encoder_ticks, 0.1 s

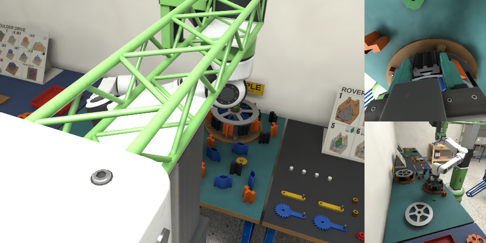R joints -115 73 104 86 -73 -75 -48, 517 440 84, 1 0 -100, 96 -29 1, 54. Torso joints 538. Base. Camera -443 -203 984, 73 31 -60, 39 -92 0
742,2874,3227,3024,1212,1190,1499,54,538,0,0,2048

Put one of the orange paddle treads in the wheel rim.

736,2892,3211,3045,1198,1168,1492,54,538,0,0,2048
